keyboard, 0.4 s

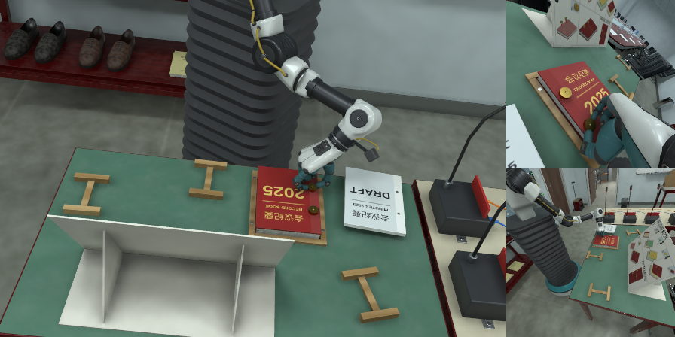R 251 967 1038, 1 100 0, -95 1 -31, 11, tips 18 29 107, 18 64 107, 6 45 63, -10 42 56, -22 42 51. Base. Camera 991, 7 66 75, 99 -11 0

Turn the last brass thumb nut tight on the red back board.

> w1 e6 z7 thumb 1 -6 0 index 0 5 0
